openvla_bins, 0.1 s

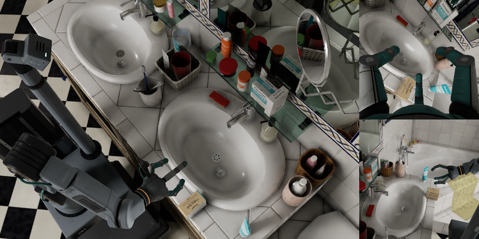R -9 170 1271, 65 -43 63, 76 46 -46, 84, tips 0 -53 147, 42 24 147, -42 24 147. Camera 1471, -9 -44 -90

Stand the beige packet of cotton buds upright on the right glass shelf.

130 143 135 118 132 130 131 128 131 128 127 127 128 129 127 128
